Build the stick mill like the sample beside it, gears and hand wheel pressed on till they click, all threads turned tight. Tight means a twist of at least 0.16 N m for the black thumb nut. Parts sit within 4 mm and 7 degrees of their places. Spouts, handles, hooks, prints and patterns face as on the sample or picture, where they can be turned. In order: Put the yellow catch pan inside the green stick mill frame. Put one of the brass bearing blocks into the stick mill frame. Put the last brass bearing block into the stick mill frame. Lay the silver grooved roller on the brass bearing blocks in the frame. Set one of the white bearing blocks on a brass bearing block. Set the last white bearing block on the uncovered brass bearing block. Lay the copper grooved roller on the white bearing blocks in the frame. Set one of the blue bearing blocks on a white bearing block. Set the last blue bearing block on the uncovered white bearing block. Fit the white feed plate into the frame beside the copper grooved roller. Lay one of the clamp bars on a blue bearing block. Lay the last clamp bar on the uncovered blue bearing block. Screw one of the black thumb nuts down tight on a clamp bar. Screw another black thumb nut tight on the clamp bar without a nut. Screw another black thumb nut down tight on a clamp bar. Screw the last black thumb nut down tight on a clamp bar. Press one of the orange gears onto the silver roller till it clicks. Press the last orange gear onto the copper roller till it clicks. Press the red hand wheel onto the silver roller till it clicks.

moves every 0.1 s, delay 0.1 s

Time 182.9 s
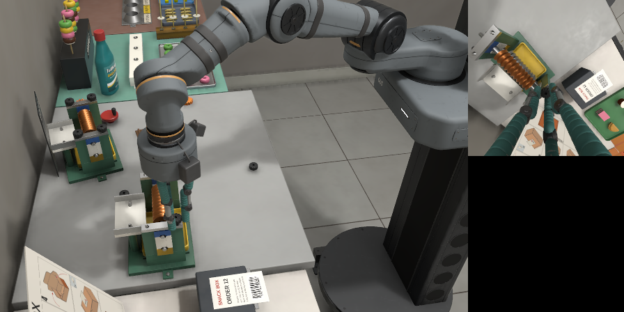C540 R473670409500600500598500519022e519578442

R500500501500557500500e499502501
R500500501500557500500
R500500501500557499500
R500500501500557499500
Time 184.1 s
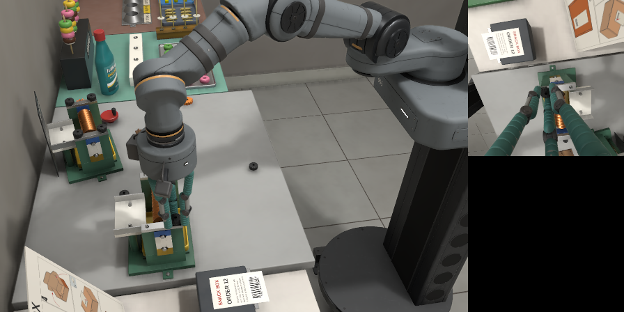C540 R473670409500600500420500440021e519577441

R500499501500556500500
R500499501500556500500
R500499501500557500500
R500499501499557500500
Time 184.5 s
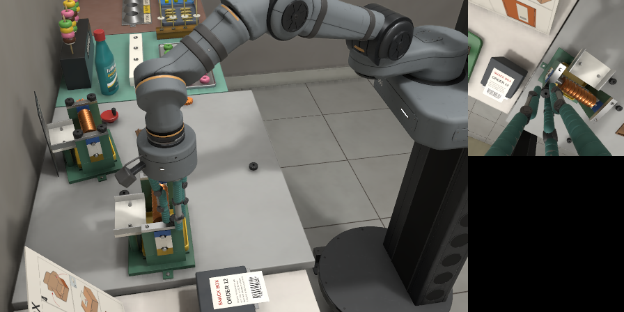C540 R473670409500600500402500521021e520576439

R500499501499556500500e500498502
R500499501500551500500
R500499501500548500500
R500499501500535500500
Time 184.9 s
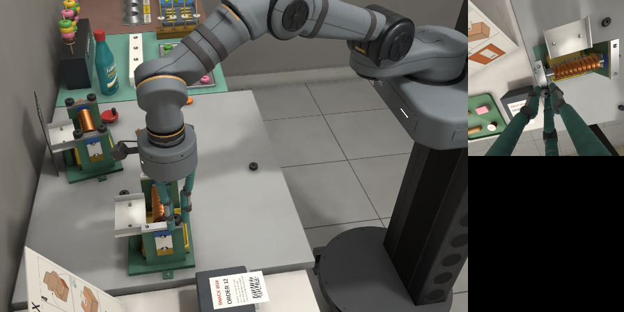C540 R473670409500600500448500585021e520575439

R500499501499517500500
hold
hold
R500499501500499500510
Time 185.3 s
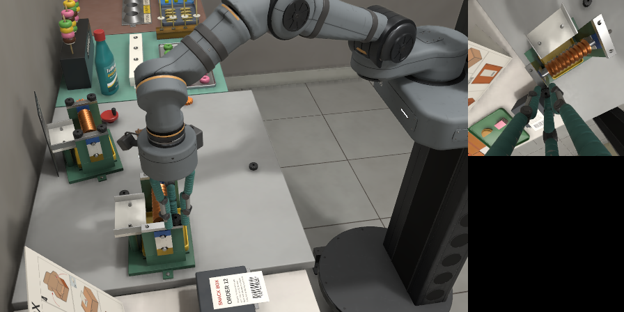C540 R473670409500600500470500595021e520575438

R500499501500494500506
R500499500500475500500
R501499499500455500500
R501500499500446500500
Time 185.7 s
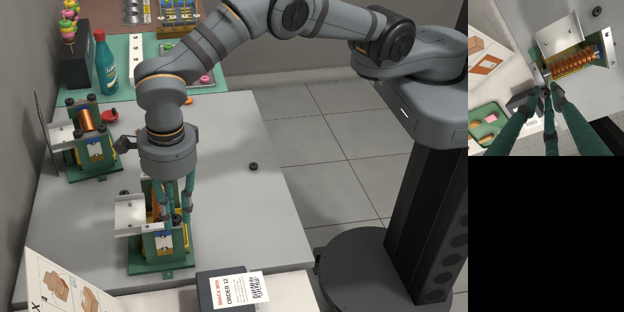C540 R473669410500600500447500585027e520575439

R500501500500444500500
R500500500499443500500
R500500500499443500500
R500500499500443500500
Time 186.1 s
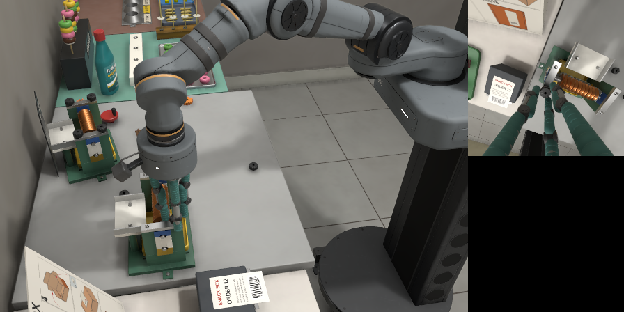C540 R473670410500600499401500516027e520576440

R500500500500443500500
R500500500500443500500
R500500500500443500500
R500500500500443500500
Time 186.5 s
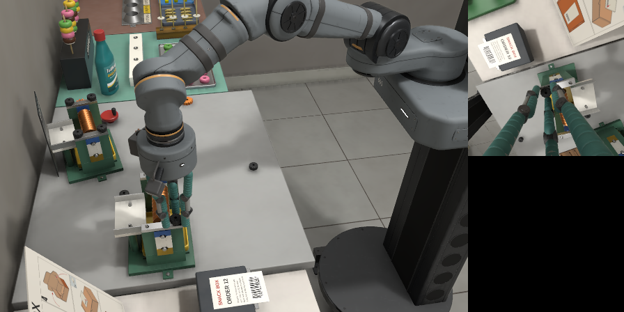C540 R473670409500600500424500435027e519577441

R500500500500443500500
R500500500500443500500
R500500501500443500500
R500500500500443500500
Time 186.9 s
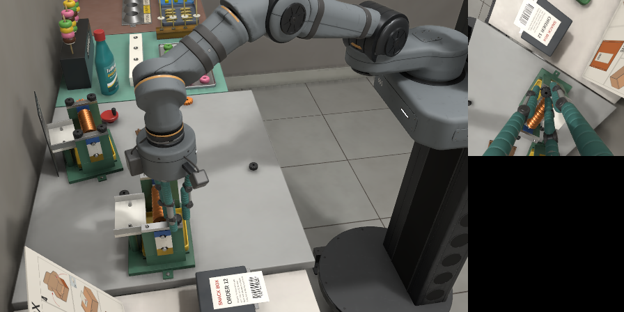C540 R473670410500600500499500400027e519578441

R500500499500444500500
R500500500500444500500
R500500501500443500500
R500500500500443500500
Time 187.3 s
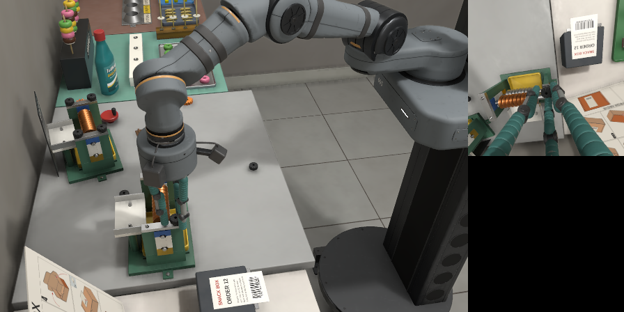C540 R473670410500600501575500434027e519578441

R500500500500443500500
R500500500500444500500
R500500500500443500500
R500500500500443500500
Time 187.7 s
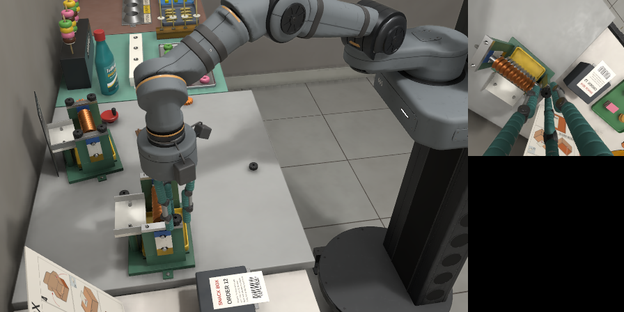C540 R473670410500600500599500514027e519578442

R500500500500443500500
R500500500500443500500
R500500500500444500500
R500500500500444501500
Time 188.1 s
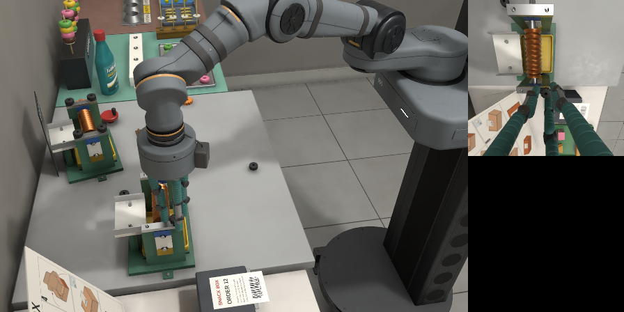C540 R473670410500600500562500578027e519578443

R500500500500448501500
R500500500500467500500
hold
hold
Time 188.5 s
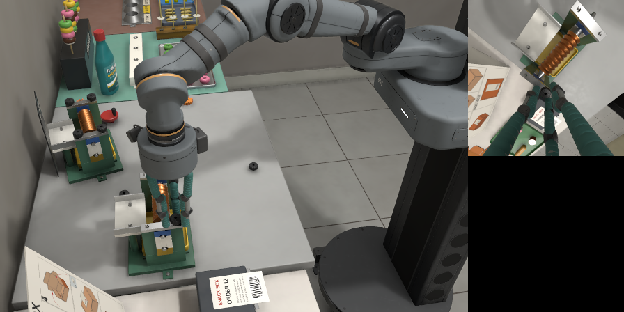C540 R473670410500600499495501600027e519579443

R500500500500500500500
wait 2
R500500500500501500488
R500500500500505500500
R500500500500525500500
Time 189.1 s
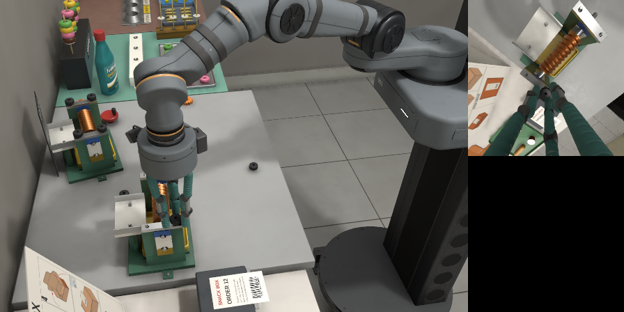C540 R473670409500600499495501600027e519579443

R500500500501546500500
R500500500501556500500
R500500500500559500500e500501501
R499500500500559500500
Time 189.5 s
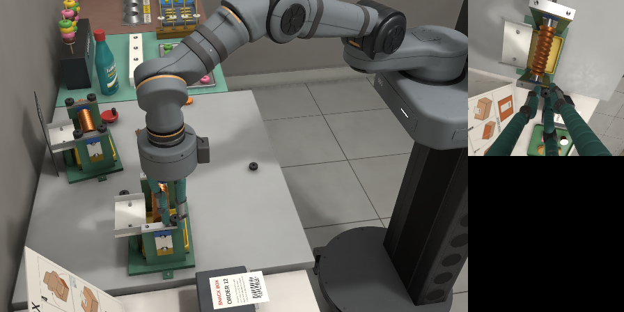C540 R473670409500600500551500586022e519578442

R499500500500558500492
R499500501500559500500
R499500501500558500500
R499500501500559500500
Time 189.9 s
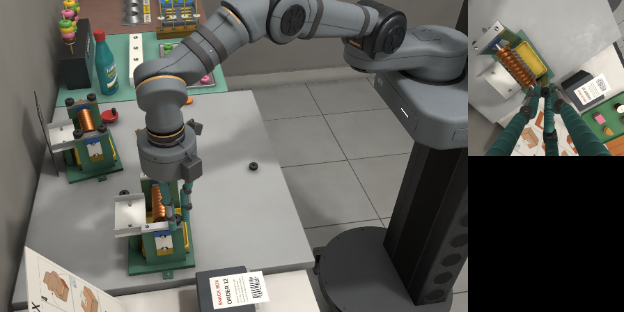C540 R473670409500600500597500526022e519579442

R499500501500559500500
R499500501500559500500
R499500501500558500500
R500499501500559500500
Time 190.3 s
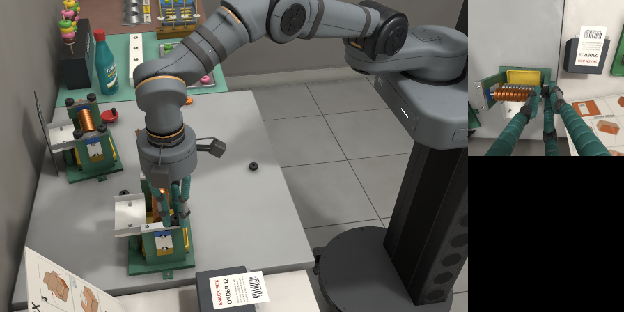C540 R473670409500600500574500433022e519578441

R500499501500558500500
R500499501500559500500e499501502
R500499501500559500500
R500499501500558500500
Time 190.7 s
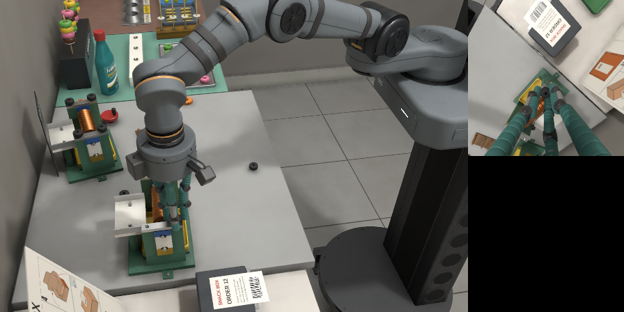C540 R473670409500600500506500400022e519578441

R500499501500559500500
R500499501500559500500
R500499501500558500500
R500499501500559500500
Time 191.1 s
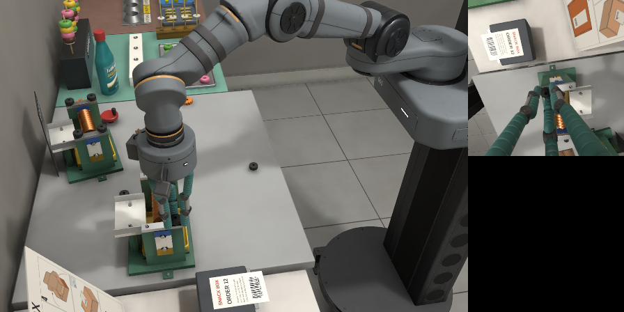C540 R473670409500600500419500441022e519577440

R500499501500559500500
R500499501500559500500
R500499501499559500500
R500499501500558500500
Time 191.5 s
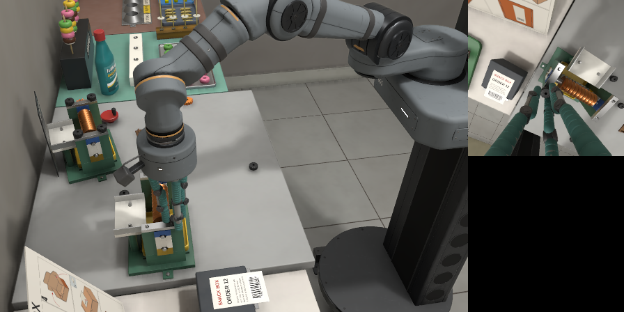C540 R473670409500600500403500526022e520576439

R500499500500554500500
R500499500499534500500
R500499500500512500500
hold
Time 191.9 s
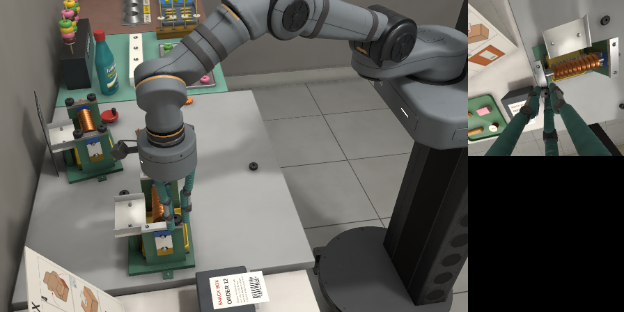C540 R473670409500600500445500583022e520575438

hold
R500499500500499500510
R500499500500495500506
R500499500499475500500
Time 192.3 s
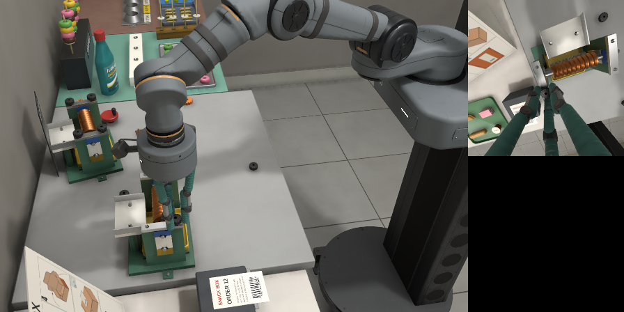C540 R473670409500600500446500584022e520575438

R501500500500454500500
R501500500500444500500
R500500500500442500500
R500500500500442500500
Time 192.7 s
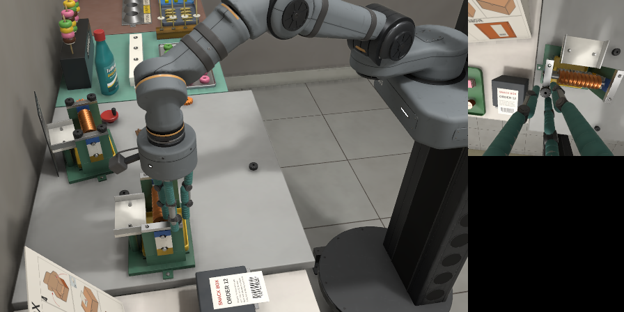C540 R473670409500600500409500540028e520575439

R500500500500441500500
R500500500500442500500
R500501500500442500500
R500501500500441500500
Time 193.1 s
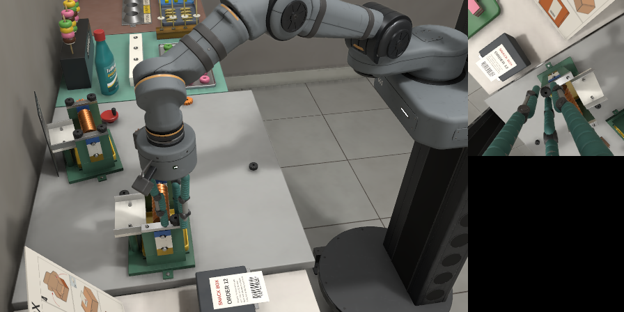C540 R473669409500600500410500456028e519576440

R500500500500442500500
R500500500500441500500
R500500500500441500500
R500500500500441500500
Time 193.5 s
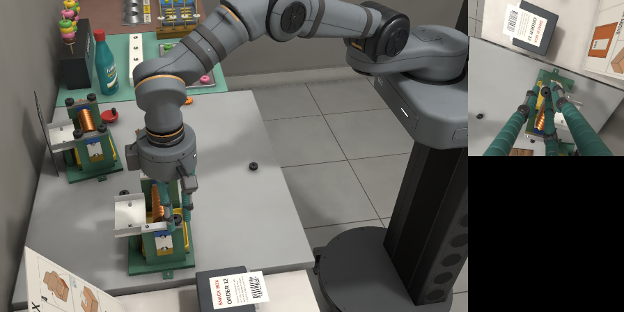C540 R473670409500600500478500402028e519577441

R500500501500442499500
R500500500500442499500
R500500500500441500500
R500500500500441500500
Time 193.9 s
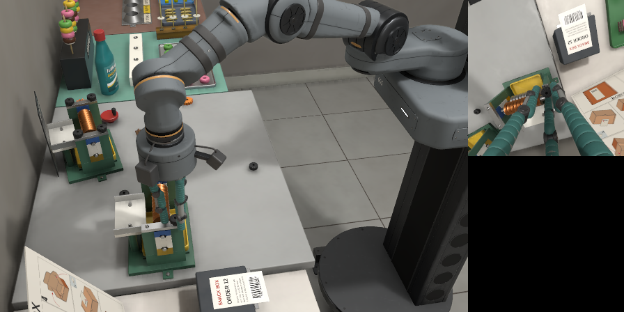C540 R473670410501600501553500415028e519578441

R500500500500442500500
R500500500500442500500
R500500500500442500500
R500500500500441500500
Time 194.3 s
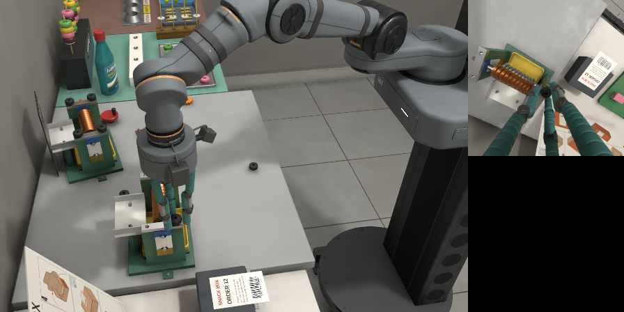C540 R473670409500600501600500498028e519578442

R500500500500441500500
R500500500500442500500
R500500500500441500500
R500500500500442500500
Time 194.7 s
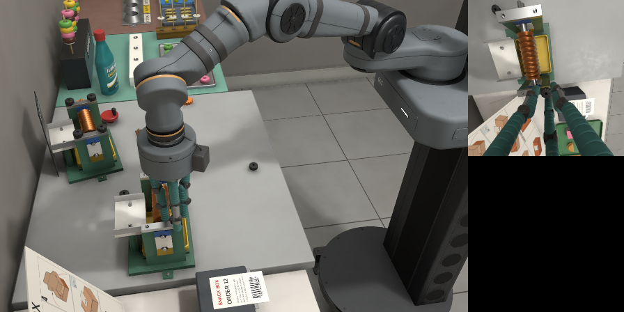C540 R473670410500600500572500569028e519578442

R500500500500446500500
R500500500500466500500
hold
hold
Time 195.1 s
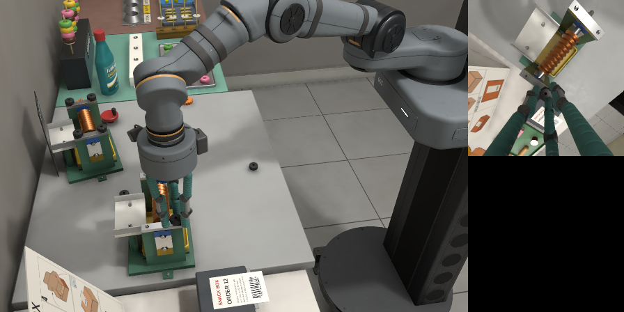C540 R473670410500600500496500600028e519579443

hold
R500500500500501500488
R500500500500505500500
R500500500500523500500e500503502
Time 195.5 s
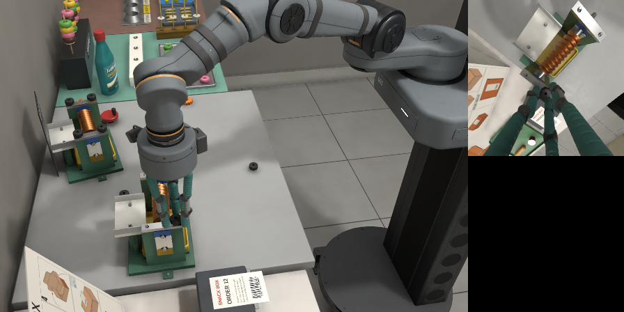C540 R473670410500600500497500600024e519578443

R500500500500542500500
R500500500500551500500
R500500500500553500500
R499500500500554500500
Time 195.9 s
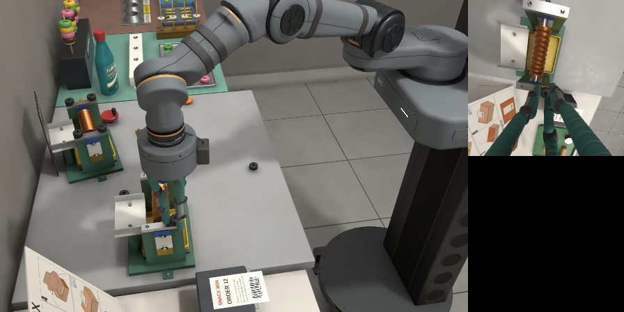C540 R473670409500600500556500583022e519579443

R499500500500550500500
R499500500500531500500
hold
hold
